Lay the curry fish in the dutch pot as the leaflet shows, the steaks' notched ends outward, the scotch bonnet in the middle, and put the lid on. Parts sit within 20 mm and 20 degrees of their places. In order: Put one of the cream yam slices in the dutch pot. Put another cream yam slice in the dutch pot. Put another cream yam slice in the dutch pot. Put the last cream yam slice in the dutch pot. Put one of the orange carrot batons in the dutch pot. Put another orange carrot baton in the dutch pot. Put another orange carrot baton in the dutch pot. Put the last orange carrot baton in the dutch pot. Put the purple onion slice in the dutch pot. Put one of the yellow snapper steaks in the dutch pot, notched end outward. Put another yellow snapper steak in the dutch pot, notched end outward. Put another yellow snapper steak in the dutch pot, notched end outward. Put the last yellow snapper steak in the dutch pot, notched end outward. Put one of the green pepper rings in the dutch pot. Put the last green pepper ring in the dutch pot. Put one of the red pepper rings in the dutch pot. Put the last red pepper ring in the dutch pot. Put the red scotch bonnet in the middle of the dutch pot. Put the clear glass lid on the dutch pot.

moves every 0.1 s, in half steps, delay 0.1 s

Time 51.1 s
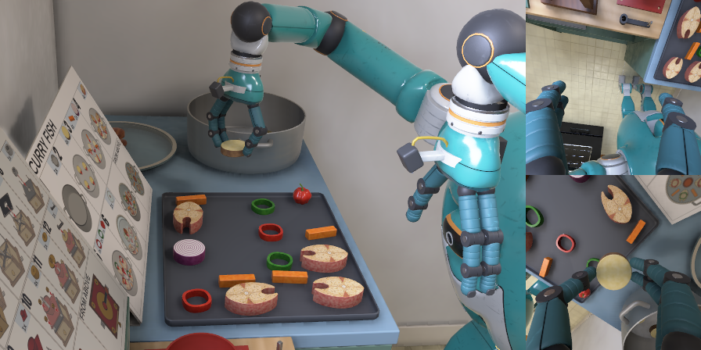C527 R496626534493599491419500559047t500468645i512531647m488532647e544586596 L561598405500600500472500596126t500575645i512426647m488426647e613566359

R483472611
R483482611
R485498614501502498500
R485518612
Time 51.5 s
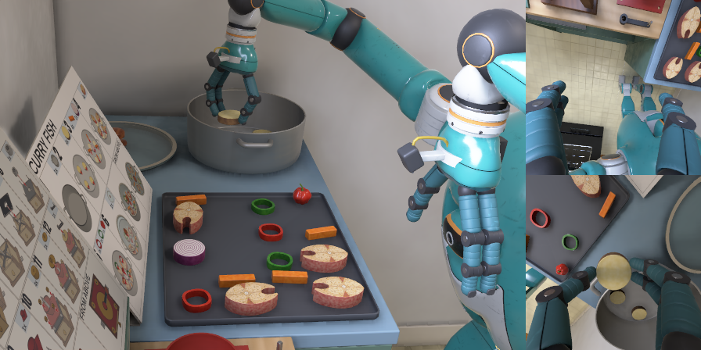C527 R492620558493599491420500559046t500468645i512530646m488532647e554585604 L561598405500600500472500596126t500575645i512426647m488426647e613566359

R487550598
R488576583
R493596557
R497606537
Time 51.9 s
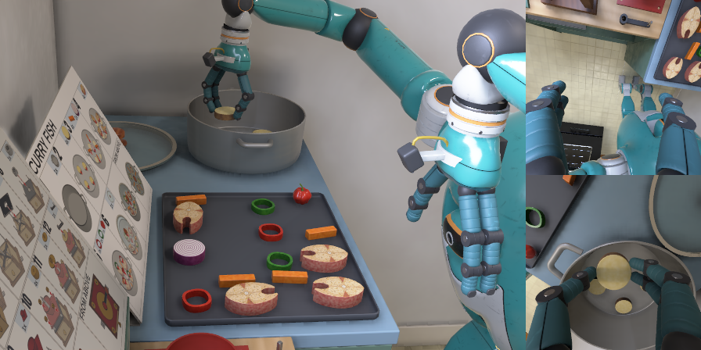C527 R489630580494599491420500560046t500468645i512530646m488532647e561586609 L561598405500600500472500596126t500575645i512426647m488426647e613566359

R499594519
R500574506
R499556502
R500540500
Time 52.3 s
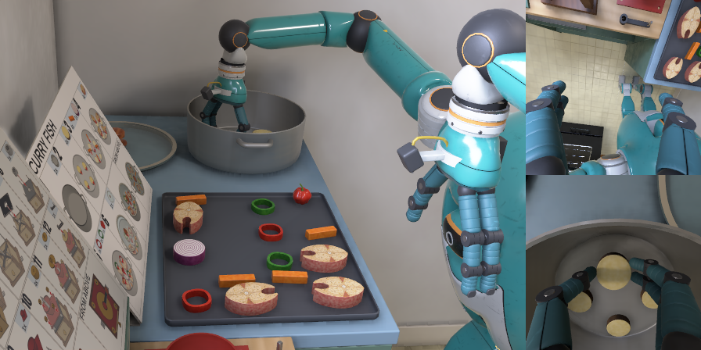C527 R488650585494599491420500560046t500468645i512530646m488532647e563587610 L561598405500600500472500596126t500575645i512426647m488426647e613566359

R501524498
R501514498
R500506500
hold
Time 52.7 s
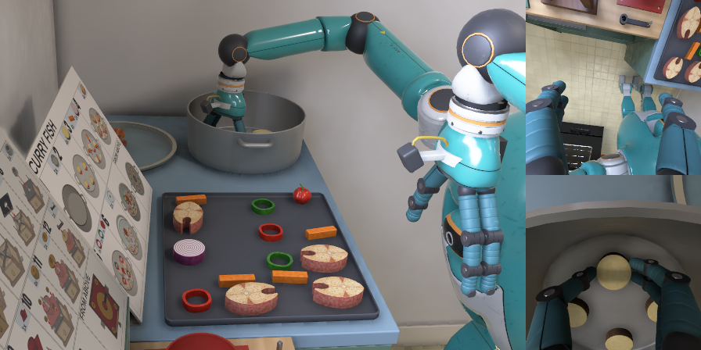C527 R488656585493599491420500560046t500468645i512530646m488531647e563588610 L561598405500600500472500596126t500575645i512426647m488426647e613566359

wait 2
Ri500499500
R500500500t500501500m500499500
R500498500t500499500i500501500m500501500
R500494500t500498500i500502500m500502500
R500478500t500497500i500504500m500504500
R499456502t500496500i500505500m500505500
